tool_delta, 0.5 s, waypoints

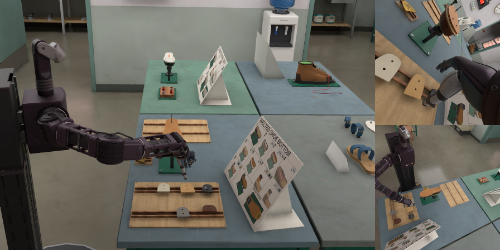R 15 877 1488, 26 97 -2, 12 -1 99, 77, tips 13 -5 104, 20 84 105, 5 84 105, -9 34 55, -18 33 50. Base. Camera 970, 1 41 91, 100 -2 0

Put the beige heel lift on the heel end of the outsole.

R517498573493495478501t500500500i500500500m500500500r500500500l499500499 B500500500
